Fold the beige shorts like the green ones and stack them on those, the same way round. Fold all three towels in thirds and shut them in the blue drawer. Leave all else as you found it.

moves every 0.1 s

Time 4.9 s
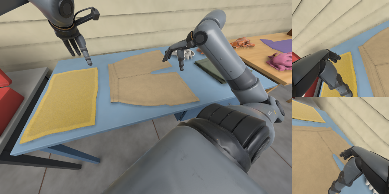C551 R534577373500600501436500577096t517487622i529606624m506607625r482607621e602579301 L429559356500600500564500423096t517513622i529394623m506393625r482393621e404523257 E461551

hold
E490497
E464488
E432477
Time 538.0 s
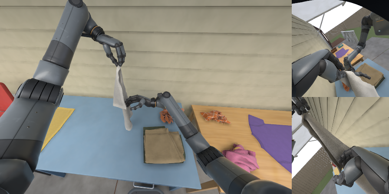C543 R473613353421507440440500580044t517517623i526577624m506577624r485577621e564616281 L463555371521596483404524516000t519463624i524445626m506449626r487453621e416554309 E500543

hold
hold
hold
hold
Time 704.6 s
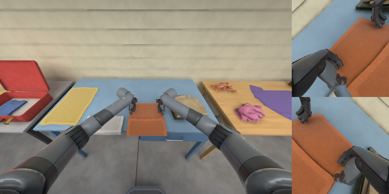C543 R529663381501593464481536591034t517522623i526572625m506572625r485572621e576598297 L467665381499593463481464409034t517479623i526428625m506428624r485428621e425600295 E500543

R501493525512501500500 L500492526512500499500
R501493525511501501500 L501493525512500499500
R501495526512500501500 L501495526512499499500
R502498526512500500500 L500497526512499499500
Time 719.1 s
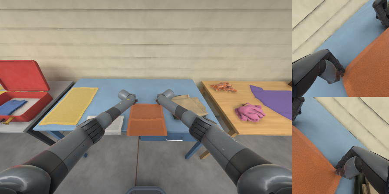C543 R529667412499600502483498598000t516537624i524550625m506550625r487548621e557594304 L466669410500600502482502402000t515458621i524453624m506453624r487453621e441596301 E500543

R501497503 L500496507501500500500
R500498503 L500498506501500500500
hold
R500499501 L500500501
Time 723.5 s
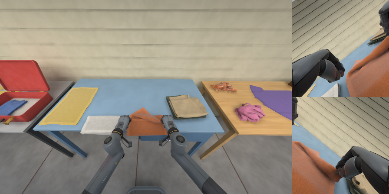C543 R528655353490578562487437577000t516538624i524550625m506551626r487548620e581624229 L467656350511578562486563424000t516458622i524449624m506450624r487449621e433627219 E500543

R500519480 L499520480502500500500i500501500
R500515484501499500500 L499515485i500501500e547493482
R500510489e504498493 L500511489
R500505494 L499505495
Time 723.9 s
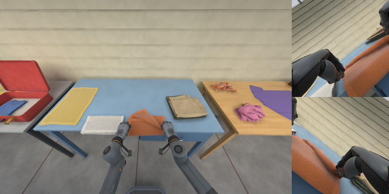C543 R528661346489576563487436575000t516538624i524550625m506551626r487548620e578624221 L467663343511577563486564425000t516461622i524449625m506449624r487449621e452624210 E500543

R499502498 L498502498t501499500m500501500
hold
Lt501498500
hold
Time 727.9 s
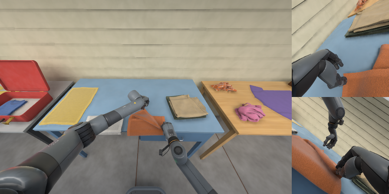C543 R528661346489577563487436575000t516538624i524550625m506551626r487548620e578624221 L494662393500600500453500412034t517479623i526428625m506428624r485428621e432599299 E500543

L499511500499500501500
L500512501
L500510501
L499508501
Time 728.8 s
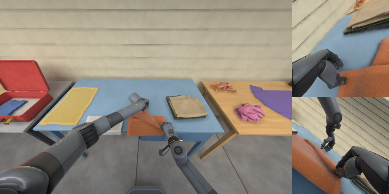C543 R528662346489577563487436575000t516538624i524550625m506551626r487548620e578624221 L494668393499600499453499412034t517479623i526428625m506428624r485428621e435599299 E500543

hold
L498500500
hold
hold
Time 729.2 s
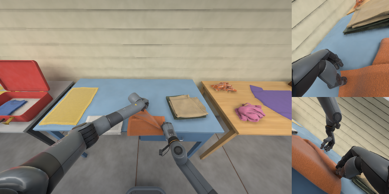C543 R528662346489577563487436575000t516538624i524550625m506551626r487548620e578624221 L493668393499600499453499412034t517479623i526428625m506428624r485428621e435599298 E500543

L500500500499500500500
hold
hold
L500503499
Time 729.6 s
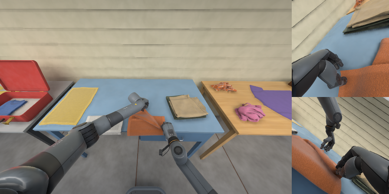C543 R528662346489577563487436575000t516538624i524550625m506551626r487548620e578624221 L493668393499600498453498412034t517479623i526428625m506428624r485428621e435599299 E500543

L500505499
L500507500
L500507500
L500505500
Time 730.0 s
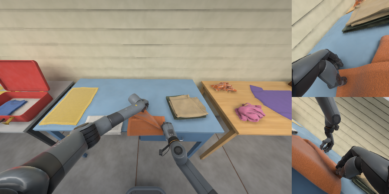C543 R528662346489577563487436575000t516538624i524550625m506551626r487548620e578624221 L493671393499600498453498412034t517479623i526428625m506428624r485428621e437600298 E500543

L501504500
L500504500
L500504500
hold
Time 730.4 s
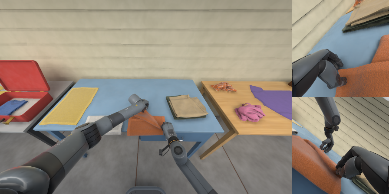C543 R528661346489576563487436575000t516538624i524550625m506551626r487548620e578624221 L493672393499600498452498412035t516479623i526428625m506428624r485428621e438600299 E500543

Lt501499501
hold
hold
Lt501498500
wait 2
L499504499t501493500i499505500m500505500r501506500
L499504498t501494500
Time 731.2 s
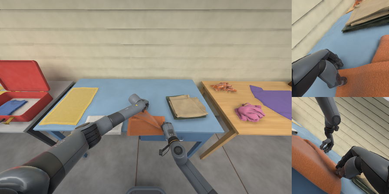C543 R528661346489576563487436575000t516538624i524550625m506551626r487548620e578624221 L493672393499600498452497412033t516478624i526429625m506428624r485429621e437600299 E500543

L498504498t501494500i499506500r501506500
L498504498t501493500i499506500m500505500r501506500
L498504498i499506499m500505500r501506500
L498504498t500493499i499506499m500505500r501506500
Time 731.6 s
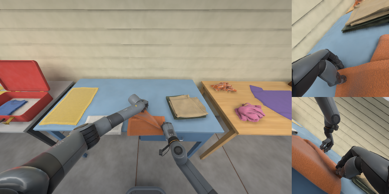C543 R528661346489576563487436575000t516538624i524550625m506551626r487548620e578624221 L493671392499600498452498412021t516474624i525437625m506435624r486437621e436600298 E500543

L498504498t501492499i500505500m500505500r501506499
L498504498m500505500r501506499
L498504498t501494500i500504500m500505500r501506500
L498504498t501494500i500505500m500505500
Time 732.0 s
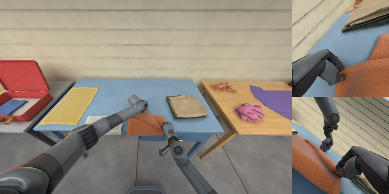C543 R528661346489576563487436575000t516538624i524550625m506551626r487548620e578624221 L492671391499600498452498412011t516468624i525442625m506441625r487444621e435601298 E500543

L498504498t501494500i500505500m500505500r500505500
L498504498t500493500i500505500m500505500r501506500
L499504498t500493500i499506500m500505500
Lt500497499i499506499m500506500r500504500
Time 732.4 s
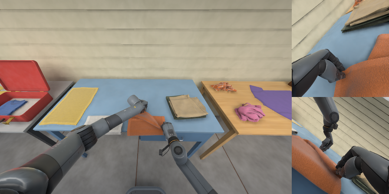C543 R528661346489576563487436575000t516538624i524550625m506551626r487548620e578624221 L492671390499600498452498412002t516465625i524446626m506446625r487451621e433601297 E500543

Li499507498m500506499
Lt502489497m500503498
L498505499t503477493i499511496m500504497
Lt504467487i499516492m500507495
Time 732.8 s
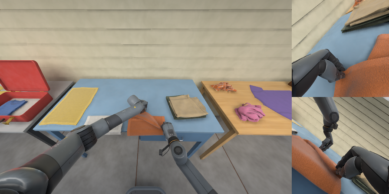C543 R528661346489576563487436575000t516538624i524550625m506551626r487548620e578624221 L492671390499600498452498412000t516463624i524447626m506448625r487453621e433601297 E500543

Lt505466485i498519491m500509495
hold
hold
L498500500501500500500
L497495499502499499500
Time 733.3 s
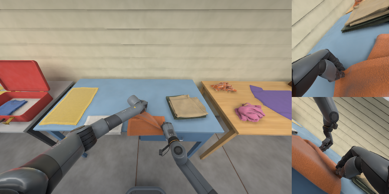C543 R528661346489576563487436575000t516538624i524550625m506551626r487548620e578624221 L491671390499600499452498412000t515461624i524447626m506448625r487453621e433602297 E500543

L496488499503499499500
L495481497503499498500
L494480495504499498500
L494480494505499498500
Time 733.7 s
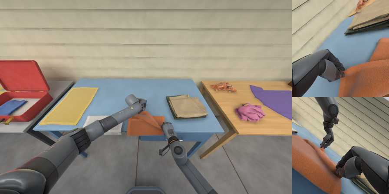C543 R528661346489577563487436575000t516538624i524550625m506551626r487548620e578624221 L490664389502600504454504411000t515461624i524447626m506448625r487453621e426603293 E500543

L493482492505498497500
L491483491506497497500
L490485489506497497500
L490486487505498497500
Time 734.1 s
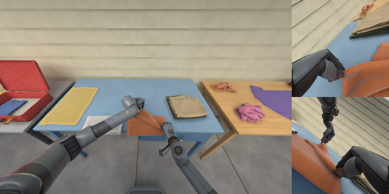C543 R528662346489577563487436575000t516538624i524550625m506551626r487548620e578624221 L486657385505599513458514410000t515461624i524447626m506448625r487453621e418606287 E500543

L490488486505498497500
L490489486505498497500
L490490484505498497500
L489492485505498498500
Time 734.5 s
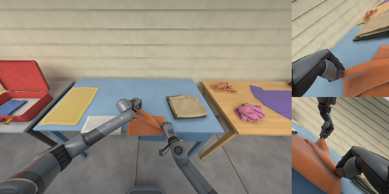C543 R528661346489577563487436575000t516538624i524550625m506551626r487548620e578624221 L482652379509597521461523411000t515461624i524447625m506448625r487453621e411609278 E500543

L491494487504498499500
L494496491503499499500e491501489
L497498495
hold
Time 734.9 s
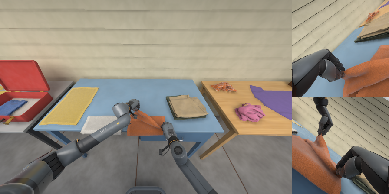C543 R528662346489577563487436575000t516538624i524550625m506551626r487548620e578624221 L479650375510596526463528411000t515461624i524447625m506448624r487453621e407611273 E500543

hold
hold
hold
L501500500
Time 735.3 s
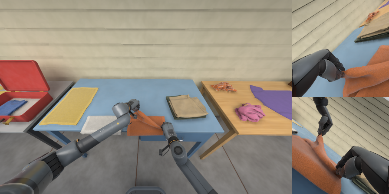C543 R528662346489577563487436575000t516538624i524550625m506551626r487548620e578624221 L479650375510596525463527411000t515461624i524447625m506448624r487453621e407610273 E500543

hold
L501500500
hold
hold
hold
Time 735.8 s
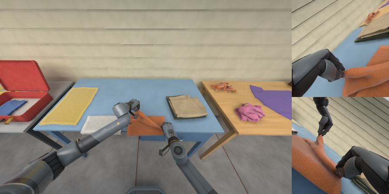C543 R528662346489577563487436575000t516538624i524550625m506551626r487548620e578624221 L479650375510596525463527411000t515461624i524447625m506448624r487453621e407611273 E500543

L497500495501499499500
L494500490503499498500
L491501484505498498500
L489502480506498498500
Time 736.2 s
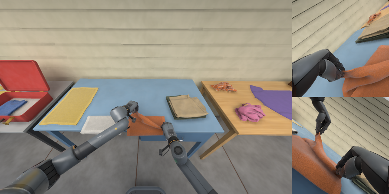C543 R528662346489577563487436575000t516538624i524550625m506551626r487548620e578624221 L477650370512594531466533412000t515460624i524447625m506448624r487453621e406613267 E500543

L488503478507497498500
L488504478507497497500
L489504478507497497500
L491505478507498497500
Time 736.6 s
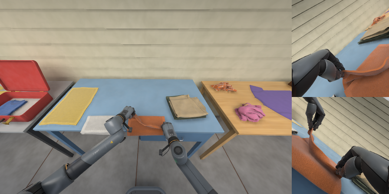C543 R528662346489577563487436575000t516538624i524550625m506551626r487548620e578624221 L472651361514590541471543415000t515460624i524447625m506448624r487453621e405618251 E500543

L492507478507498498500
L492508478507498498500
L494510479506498498500e515508462
L495512480505498498500e519507463
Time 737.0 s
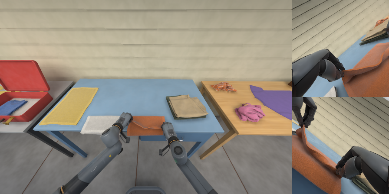C543 R528662346489577563487436575000t516538624i524550625m506551626r487548620e578624221 L469655352515585550474552419000t515460624i524447625m506448624r487453621e410622234 E500543

L495514480505498498500e527508461
L495514480505498498500e534507461
L497514481505498499500e536505464
L498514481504498499500e538502468
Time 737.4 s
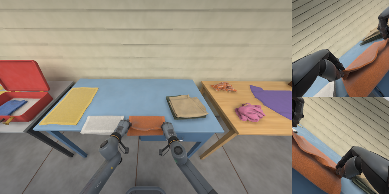C543 R528662346489577563487436575000t516538624i524550625m506551626r487548620e578624221 L468660343516581556478558422000t515460624i524447625m506448624r487453621e423624218 E500543

L498512485e533500475
L499509489501499500500e525499484
L500504495
hold
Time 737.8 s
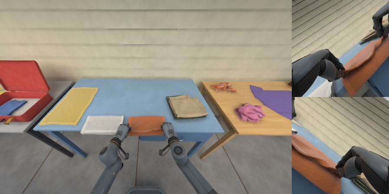C543 R528662346489577563487436575000t516538624i524550625m506551626r487548620e578624221 L467663339515580558479560423000t515460624i524447625m506448624r487453621e433624210 E500543

L499500500
hold
L500500500
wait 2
R500500499 L499500499
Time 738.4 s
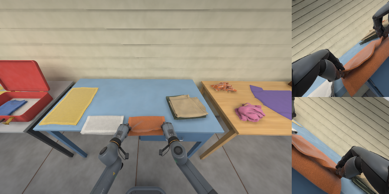C543 R528662346489577563487436575000t516538624i524550625m506551626r487548620e578624221 L467664339515580558479560422000t515460624i524447625m506448624r487453621e433624210 E500543

R500500498499500500500 L499500498501499500500
R500501496498500500500 L498501497501498500500
R500501495498500500500 L498501496500498500500
R500500496 L499501497
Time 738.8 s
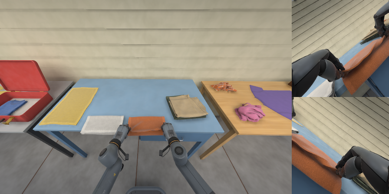C543 R528662344489578562487437577000t516538624i524550625m506551626r487548620e576624219 L467664338514580558480560422000t515460624i524447625m506448624r487453621e437624208 E500543

R500500497499500500500 L499500498500499500500
hold
hold
L500500500
hold
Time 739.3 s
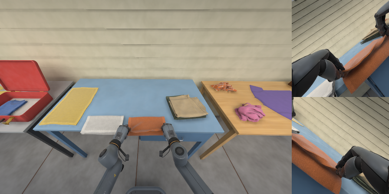C543 R528662343489579561487438577000t516538624i524550625m506551626r487548620e576624218 L466664338514580558481560422000t515460624i524447625m506448624r487453621e438624207 E500543

hold
Rt505530486 Lt506471487i498519492m500508496
Rt503520491i499490495m500496496r500505501 Lt504481492i499511495m500502498r499494501
Rt501501498i501509501m500509499r499510501 Lt503501498i501495499m500490500r499483502
Rt501487500i502518500m500517499r498520501 Lt502515500i501485500m500483501r498482500
Rt501484500i502518499r498518501 Lt502518500i501485500m500485500
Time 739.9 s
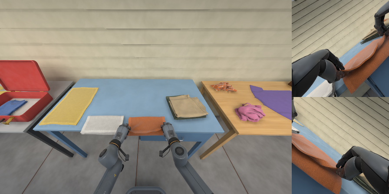C543 R528662343489579561487438577004t517537623i524557625m506559625r486558621e576624218 L466664338514580558481560422005t516462623i524442625m506440624r486439622e438624207 E500543

Ri501515499m500512500r499510499 Lt501516501i501486500m500489500r499493499
Rt500494500i501506500m500505500r500505499 Lt500507500i501494499m500496500r499494499
Lt500501500
Ri500499500
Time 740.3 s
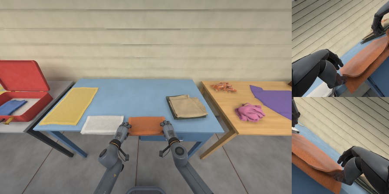C543 R528662343489579561487438577031t517523623i526571625m506570625r485569621e576624218 L466664338514580558481560422031t517477623i526430624m506430625r485431621e438624207 E500543

Ri500499500 Lr500499500
Li500501500
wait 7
R500500495498500499500 L499500496499499500500
R500500490497500499500 L499500492498499500500
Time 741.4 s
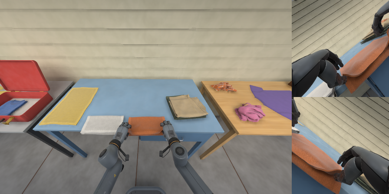C543 R528662343489579560486439578030t517523624i526570625m506570625r485570621e575624217 L466664337513580558482560422030t517477623i526430624m506430625r485430621e438623206 E500543

R500500485496500499500 L499501488496499501500
R501501482494501499500 L499502485495499501500
R501504482492501499500 L499505484493499501500
R501508483491500499500 L499508484492500502500
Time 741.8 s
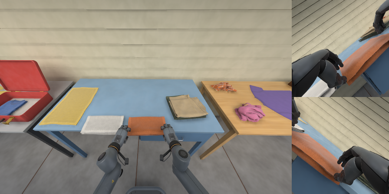C543 R529663336491584553486446583030t517523624i526570625m506570625r485570621e579621213 L466665331512585552482553417030t517477623i526430624m506430625r485430621e433621203 E500543

R501509483492500498500 L498509483492500502500e473493498
R502507482493500498500 L498507482493500502500
R502501484493500499500 L498501484493500502500
R503494488493500499500 L498494488493500501500
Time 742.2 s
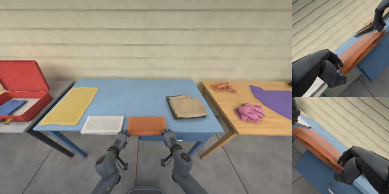C543 R529666328492590543485456589030t517523624i526570625m506570625r485570621e585618212 L465668323509590542481543412030t517477623i526430624m506430625r485430621e422618202 E500543

R503487493494500499500 L498487493494500501500
R502481498495500499500 L498482498495500501500
R502478500496500499500 L498479500496500501500
R502479500496500499500 L498479500496500501500
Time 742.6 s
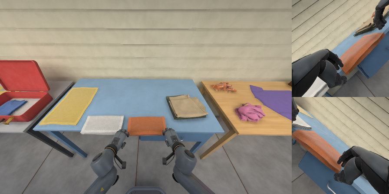C543 R531659325494593536484464592030t517523624i526570625m506570625r485570621e592615215 L464661321508593535481536409030t517477623i526430624m506430625r485430621e411615205 E500543

R502479501 L498479500497501501500
R503479503498500500500 L498479501
R503480505e512495512 L497479504499500500500
R503480507 L497480507
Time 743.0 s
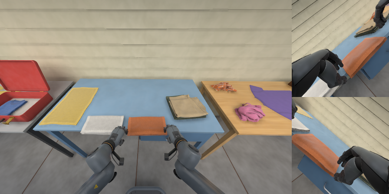C543 R532650326494594533484467593030t517523624i526570625m506570625r485570621e597613220 L463652322507594532480533408030t517477623i526430624m506430625r485430621e405613209 E500543

R503481509499500499500 L498481509499500500500
R503481511 L498481511
R503482512499500500500 L497482512499500501500
R503483512 L497483512
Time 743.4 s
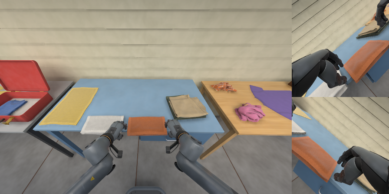C543 R533642331494595532484468593030t517523624i526570625m506570625r485570621e600612226 L461644326507595531480532407030t517477623i526430624m506430625r485430621e401613216 E500543

R503483514 L498484513
R503485514499500500500 L498485514499500500500
R502488512 L499488512
R501491509 L499492509
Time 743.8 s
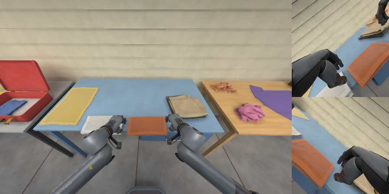C543 R534636336494595530484469594030t517523624i526570625m506570625r485570621e601612233 L460638332506595530480531407030t517477623i526430624m506430625r485430621e399614224 E500543

L499495504
hold
hold
R500500500
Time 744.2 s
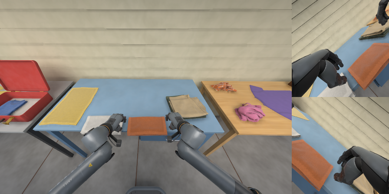C543 R534634337494595531484469594030t517523624i526570625m506570625r485570621e601612235 L460636333506595530480531407030t517477623i526430624m506430625r485430621e399614225 E500543

hold
hold
hold
R500500501
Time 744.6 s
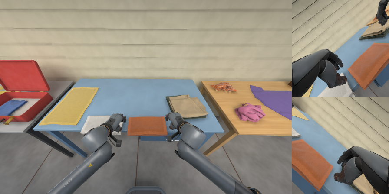C543 R534635337494595531484469594030t517523624i526570625m506570625r485570621e601612234 L460636333506595530480531407030t517477623i526430624m506430625r485430621e399614225 E500543

L500500500
hold
hold
hold
B496500500
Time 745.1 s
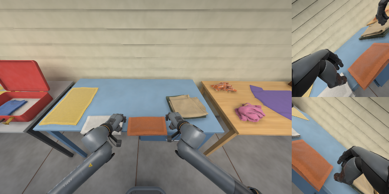C543 R534635338494595531484469594030t517523624i526570625m506570625r485570621e601613235 L460636333506595530480531407030t517477623i526430624m506430625r485430621e399614225 E500543

B484500499
B468500497
B455500497
B449500497
